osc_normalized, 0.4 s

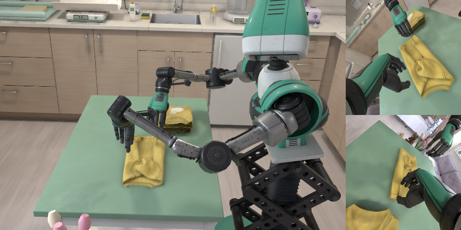R 491 -93 77, 0 0 -100, 22 98 0, 36, tips 15 21 124, 21 72 125, 4 73 125, -13 73 122, -28 75 109. L 597 161 131, 0 1 -100, -2 100 1, 36, tips 15 -21 125, 21 -72 126, 4 -72 125, -12 -73 122, -28 -75 109. Base. Camera 439 1315 850, 0 -89 -46, -100 -2 3

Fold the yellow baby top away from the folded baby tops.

[0.002, 0.002, -0.027, 0.000, 0.000, 0.007, 0.25, 0.000, 0.000, 0.000, 0.000, 0.000, 0.000, 0.000, 0.000, 0.000, 0.000, 0.000, 0.000, 0.000, 0.000, 0.000, 0.008, -0.397, -0.039, 0.000, 0.000, 0.000, 0.25, 0.000, 0.000, 0.000, 0.000, 0.000, 0.000, 0.000, 0.000, 0.000, 0.000, 0.000, 0.000, 0.000, 0.000, 0.000, 0.000, 0.000, 0.000]
